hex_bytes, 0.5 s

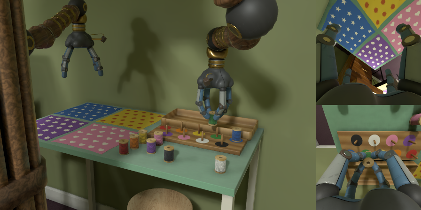R 213 335 1083, -1 100 -1, -31 0 95, 28, tips 0 -23 178, 24 0 179, 0 24 178, -25 0 179. L -355 216 1371, 0 100 0, 89 0 -45, 195, tips 0 110 179, 110 0 179, 0 -110 179, -110 0 179. Base. Camera 1232, 0 27 96, 100 0 0

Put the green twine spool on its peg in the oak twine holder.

6D286B879800800800EEB80080080080980580C800800800800800800800800800800800800000800800800800800800800800800800800800800800800
